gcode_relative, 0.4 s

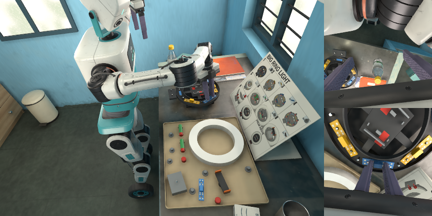R 512 -70 73, 12 -18 -98, 84 54 0, 26. L 184 223 342, 0 0 -100, -35 93 0, 128. Base. Camera 294 -822 789, -4 70 -71, 99 -6 -11

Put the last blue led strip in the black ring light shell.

T1 G91 G1 X0.2 Y-1.3 Z14.8
